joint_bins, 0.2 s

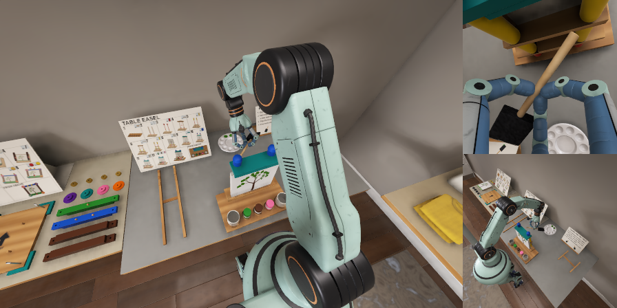R joints -3 36 86 -9 83 -42, 445 -10 1035, -47 -17 -87, 55 71 -44, 5, tips 0 -15 132, 8 5 131, -6 4 132. Torso joints 318. Base. Head -17 53. Camera 40 188 1562, 58 -18 -79, -30 -96 0

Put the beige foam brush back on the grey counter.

132 131 146 146 88 159 0 128 128 128 128 128 128 128 128 128 128 128 128 128 128 128
